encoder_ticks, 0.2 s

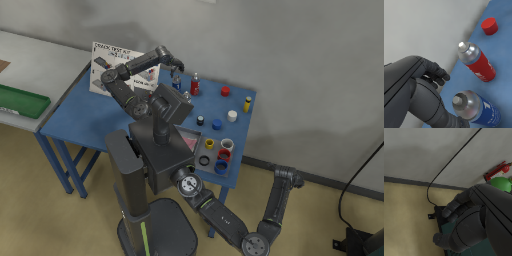R joints 107 83 -94 119 75 -71 40, 480 -347 213, 1 0 -100, 100 0 1, 27, tips 13 20 104, 17 59 105, 3 59 105, -10 59 102, -23 61 92. L joints 119 105 -105 110 75 -70 21, 410 524 181, 0 0 -100, -97 -25 0, 65, tips 12 -1 104, 17 -78 106, 3 -78 105, -11 -78 102, -23 -77 91. Torso joints 696. Base. Camera -258 -655 1356, 36 52 -78, 86 -50 6
3261,2988,983,3408,2901,1245,2500,27,13,20,104,17,59,105,3,59,105,-10,59,102,-23,61,92,3396,3241,859,3303,2902,1253,2287,65,12,-1,104,17,-78,106,3,-78,105,-11,-78,102,-23,-77,91,696,0,0,2048

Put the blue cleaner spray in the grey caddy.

3261,2988,983,3408,2901,1245,2500,27,13,20,104,17,59,105,3,59,105,-10,59,102,-23,61,92,3362,3257,815,3311,2874,1327,2299,55,12,-7,104,17,-75,106,3,-73,105,-11,-73,102,-23,-68,92,696,0,0,2048
